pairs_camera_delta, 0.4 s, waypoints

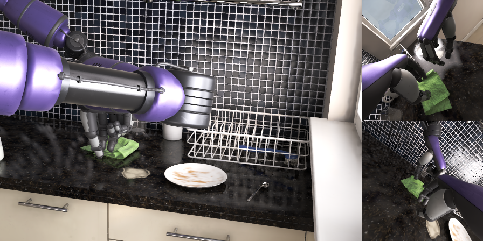R -260 90 1650, 2 90 43, 32 -41 85, 23, tips 26 57 218, 41 106 219, 11 106 219, -17 71 115, -37 69 105. L -257 34 1805, 2 97 26, -89 -10 44, 52, tips 26 -43 218, 42 -121 219, 11 -121 219, -17 -70 116, -38 -68 105. Camera 614, 4 -96 -27

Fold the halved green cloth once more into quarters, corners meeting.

R: position x=+1 y=+1 z=+0 rotation rx=+0.0 ry=+0.1 rz=+0.0 grip=+1 thumb thumb_x=+0 thumb_y=+0 thumb_z=+0 index index_x=+0 index_y=+1 index_z=+0 middle middle_x=+0 middle_y=+0 middle_z=-1 ring ring_x=+0 ring_y=+0 ring_z=+0 little little_x=+0 little_y=+0 little_z=+0 | L: position x=-54 y=+13 z=+34 rotation rx=-1.4 ry=+0.3 rz=-1.0 grip=-1 thumb thumb_x=+0 thumb_y=-1 thumb_z=+0 index index_x=+0 index_y=+0 index_z=+0 middle middle_x=+0 middle_y=+0 middle_z=+0 ring ring_x=+0 ring_y=+0 ring_z=+1 little little_x=+1 little_y=+0 little_z=+0
